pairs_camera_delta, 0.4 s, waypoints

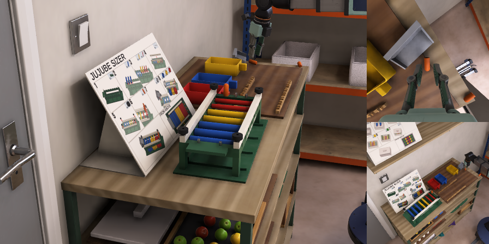R 293 -285 2155, -12 83 54, 77 -27 58, 27. Base. Camera 1526, -1 -91 -41

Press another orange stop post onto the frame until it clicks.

position x=+0 y=+30 z=+9 | base forward=+0 left=+0 turn_left=+0.0
